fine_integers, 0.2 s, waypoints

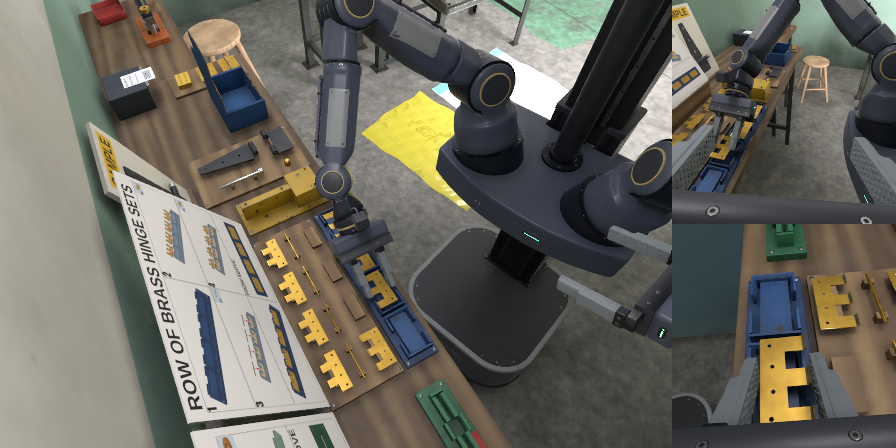R 507 -88 46, 24 74 -63, 95 -30 1, 40. L 383 174 302, -8 -95 -29, -99 9 -4, 110. Base. Camera 809 158 824, -37 -44 -82, -71 71 -6
50713,-8840,4562,-19801,-14570,-9468,3997,38281,17416,30152,13247,-15009,10306,11000,0,0,0

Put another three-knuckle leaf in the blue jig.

50013,-8666,3872,-19827,-14494,-9495,3697,38302,17426,30142,13246,-15014,10309,11000,-16,-1,0
